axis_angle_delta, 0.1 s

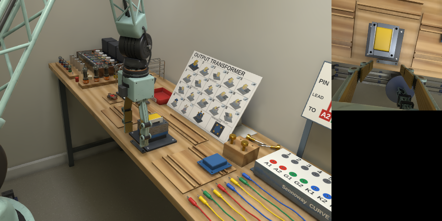R 562 320 60, 0 0 -100, 2 -100 0, 106. Camera 104 -513 639, 52 73 -45, 83 -56 5

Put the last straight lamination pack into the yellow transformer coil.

position: 0.0 0.0 -0.3; rotation: 0.64 -0.38 0.67 0.1
